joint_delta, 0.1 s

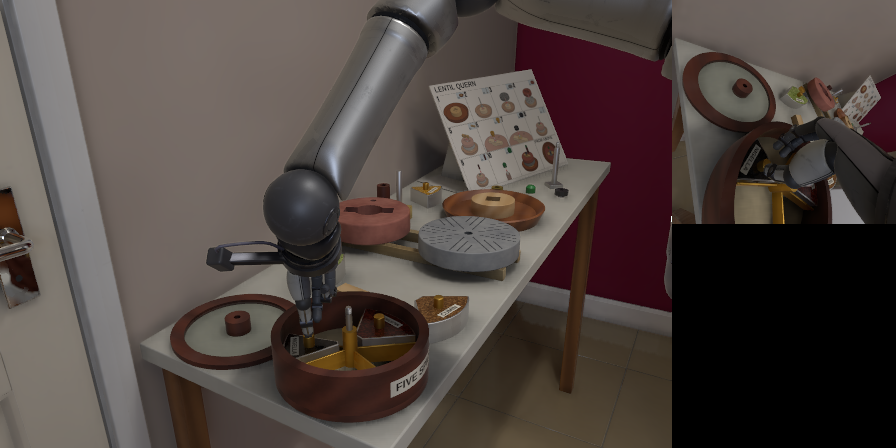R joints 110 8 43 100 -97 -75 151, 477 -53 73, 1 1 -100, 47 -88 -1, 19, tips 13 23 105, 20 55 105, 5 55 105, -8 34 55. Torso joints 730. Base. Camera 130 413 418, 51 -78 -36, -85 -53 -5

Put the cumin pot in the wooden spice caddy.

R540569463549468531467501t500500500i500500500m500499500r500500500
